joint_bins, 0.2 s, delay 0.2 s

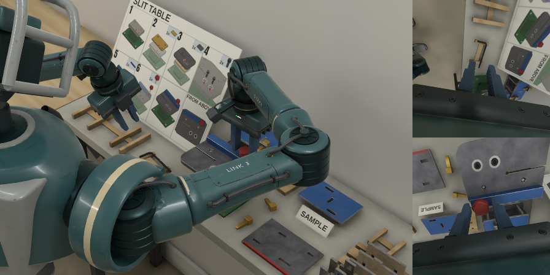R joints 94 38 -96 88 -87 86 63, 516 -184 136, 1 0 -100, 22 98 0, 39. L joints 67 33 -63 116 61 -99 -37, 452 90 153, 31 -10 -94, 89 -31 33, 22. Torso joints 422. Base. Camera -498 -694 1070, 67 40 -62, 52 -86 0

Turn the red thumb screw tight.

126 128 131 128 127 129 40 90 128 128 128 128 128 128 128 52 128 128 128 128
